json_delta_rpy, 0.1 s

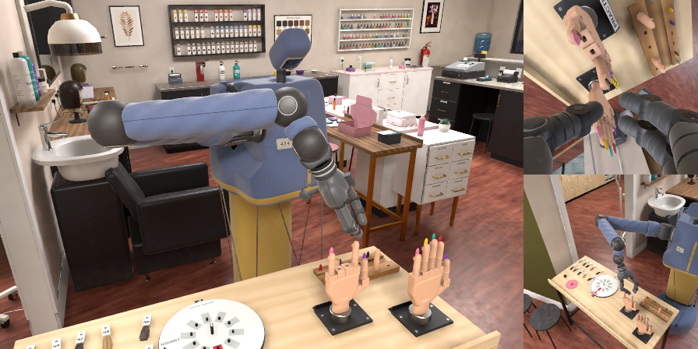R 721 -204 285, 14 48 -87, -76 61 21, 17, tips 0 -20 176, 15 19 178, -15 20 178. Base. Camera 1357 -831 767, -81 45 -36, 50 87 -2

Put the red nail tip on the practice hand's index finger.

{"arm": {"position": {"x": -20.8, "y": 4.2, "z": -8.3}, "rotation": {"roll": 0.0, "pitch": 1.1, "yaw": -0.8}, "grip": 0.09}}
